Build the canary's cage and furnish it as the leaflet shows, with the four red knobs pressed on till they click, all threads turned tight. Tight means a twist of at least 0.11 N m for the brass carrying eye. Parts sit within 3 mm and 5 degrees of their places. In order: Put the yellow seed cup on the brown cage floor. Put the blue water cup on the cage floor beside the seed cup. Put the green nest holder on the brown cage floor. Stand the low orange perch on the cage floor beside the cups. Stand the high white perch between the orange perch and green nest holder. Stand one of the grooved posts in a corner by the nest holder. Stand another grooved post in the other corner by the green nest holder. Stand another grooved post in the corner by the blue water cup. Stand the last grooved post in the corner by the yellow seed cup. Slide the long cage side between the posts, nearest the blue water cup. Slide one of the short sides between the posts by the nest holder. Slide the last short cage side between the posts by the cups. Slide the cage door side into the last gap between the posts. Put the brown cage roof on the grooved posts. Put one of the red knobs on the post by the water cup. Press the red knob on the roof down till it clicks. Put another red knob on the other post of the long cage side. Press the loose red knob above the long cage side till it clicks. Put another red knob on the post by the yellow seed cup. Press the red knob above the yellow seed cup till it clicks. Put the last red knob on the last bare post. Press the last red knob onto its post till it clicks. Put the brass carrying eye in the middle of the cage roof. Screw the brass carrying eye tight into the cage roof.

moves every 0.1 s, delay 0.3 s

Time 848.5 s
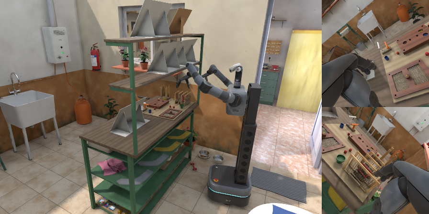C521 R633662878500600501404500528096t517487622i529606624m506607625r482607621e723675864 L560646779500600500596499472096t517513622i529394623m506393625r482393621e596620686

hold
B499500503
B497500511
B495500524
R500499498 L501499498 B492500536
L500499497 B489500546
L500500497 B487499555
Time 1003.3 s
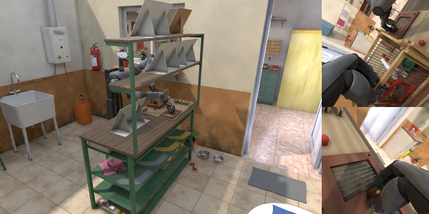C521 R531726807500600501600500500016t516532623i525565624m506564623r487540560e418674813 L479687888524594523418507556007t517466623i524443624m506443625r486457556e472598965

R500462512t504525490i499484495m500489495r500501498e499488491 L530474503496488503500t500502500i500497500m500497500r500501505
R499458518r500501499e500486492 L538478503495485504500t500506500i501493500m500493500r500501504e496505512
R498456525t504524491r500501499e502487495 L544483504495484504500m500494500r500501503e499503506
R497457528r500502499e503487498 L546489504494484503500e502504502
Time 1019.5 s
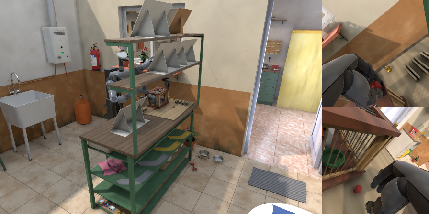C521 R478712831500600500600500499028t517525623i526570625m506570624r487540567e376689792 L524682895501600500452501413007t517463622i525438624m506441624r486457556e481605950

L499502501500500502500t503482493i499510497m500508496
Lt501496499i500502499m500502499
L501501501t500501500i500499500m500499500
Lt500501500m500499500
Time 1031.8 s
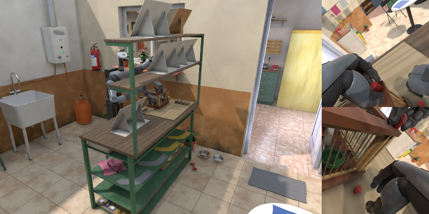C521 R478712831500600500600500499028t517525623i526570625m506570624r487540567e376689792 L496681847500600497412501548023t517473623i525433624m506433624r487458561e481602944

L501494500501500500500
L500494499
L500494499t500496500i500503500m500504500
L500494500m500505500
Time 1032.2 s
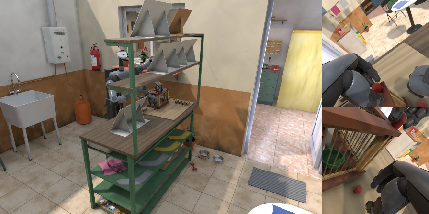C521 R478712831500600500600500499028t517525623i526570625m506570624r487540567e376689792 L496679847500600498412501548025t517474623i525432624m506432625r487459566e480602945

L500495500501500500500i500503501m500505500
L500495500t500497501i500503501m500505500
L500494499501500501500t500497500i500504500m500506500
L501494499t500496500i499507500m500506500
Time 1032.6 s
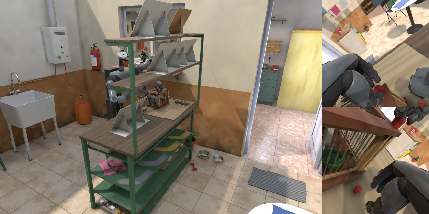C521 R478712831500600500600500499028t517525623i526570625m506570624r487540567e376689792 L496677847500600499412500548017t517470623i525435625m506437625r487459567e480601945

Lt500495500i499506500m500506500
Li499506500m500506500
Lt500496500i499507500m500506500
Lt500495500i499506500
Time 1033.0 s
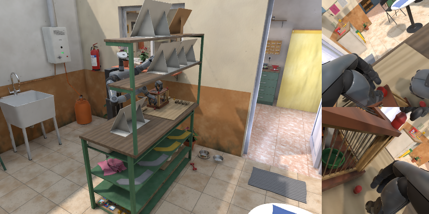C521 R478712831500600500600500499028t517525623i526570625m506570624r487540567e376689792 L497675847499600500412499548008t517466624i525441625m506443625r487459567e480601945

L499502500t500495500
L500504500t500495500i500503499
L500506500t501491497i500506498m500504498r500500499
L500508501t502486494i499508496m500505497r500500497e499499497
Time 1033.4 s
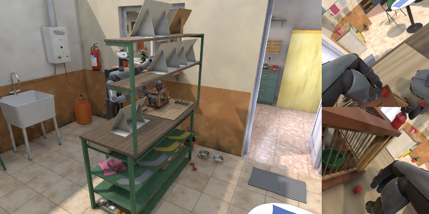C521 R478712831500600500600500499028t517525623i526570625m506570624r487540567e376689792 L497675847499600500412499548000t517461624i524447625m506449625r487459567e480601945

L500509501t503478490i499512495m500508495
L500510500t505465481i499519491m500514491r500500497
L500512500i498522490m500516491r500500497
L501513501
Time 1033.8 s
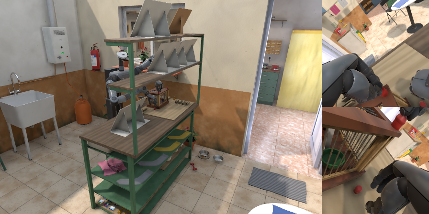C521 R478712831500600500600500499028t517525623i526570625m506570624r487540567e376689792 L497676847500600499413500548000t517458623i524448625m506452623r487459564e479600944

Lt506468482r500500497
Lr500500497
hold
Lr500499497
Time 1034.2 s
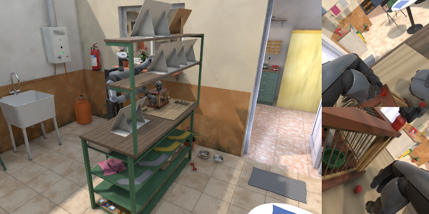C521 R478712831500600500600500499028t517525623i526570625m506570624r487540567e376689792 L496676847500600499412501548000t516457623i524448625m506455622r487459561e480601944

L501511501t505469483r500499498
L501506500t503482491i499510496m500503497r500500501
L501500500t501504499i501495499m500487502r500501505
L501492500t500519501i501485500m500477503r500502507
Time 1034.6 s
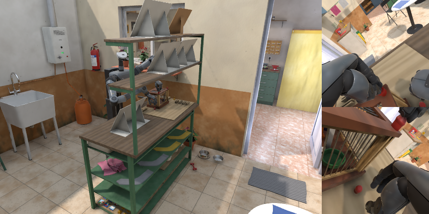C521 R478712831500600500600500499028t517525623i526570625m506570624r487540567e376689792 L496676847500600499412500548000t516457623i524448625m506455622r487459557e479601944

L500484501t500519502i501485500m500482502r500501506
L500482506i501487500m500486501r500500505
L502486515
L505492526t500502500m500497500
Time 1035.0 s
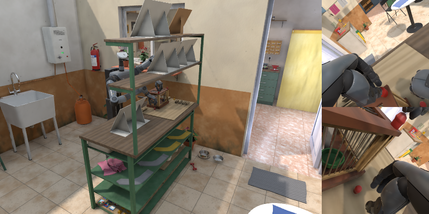C521 R479712830500600500600500499028t517525623i526570625m506570624r487540567e376689792 L497673847499600500412499548017t517470623i525437625m506436625r487460564e479600945

L509495536
L511497545
L511498551e486511550
L511500553501500500500
